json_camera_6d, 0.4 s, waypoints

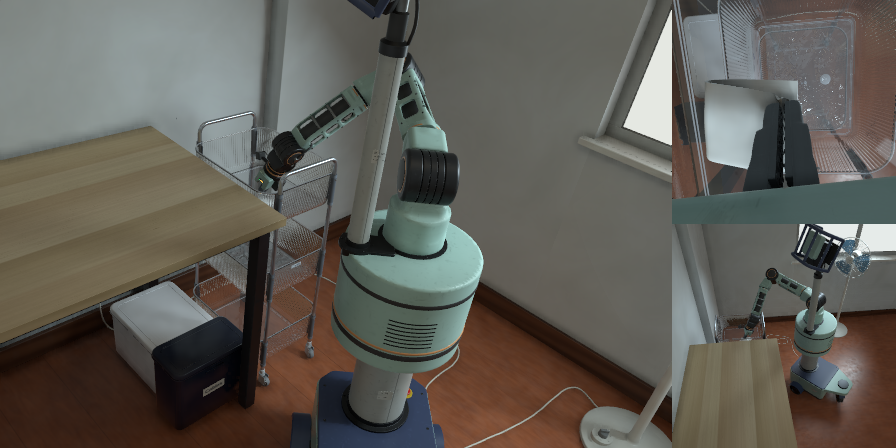R -242 -82 1960, -46 58 67, 60 -36 72, 2. Camera 1636, 13 -84 -53
{"arm": {"position": [-0.242, -0.082, 1.960], "rotation": [-0.659, -0.729, 0.185, 0.599, -0.359, 0.716], "gripper": 0.002}}

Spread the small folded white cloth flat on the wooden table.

{"arm": {"position": [-0.239, -0.141, 1.917], "rotation": [-0.649, -0.747, 0.142, 0.582, -0.369, 0.725], "gripper": 0.000}}
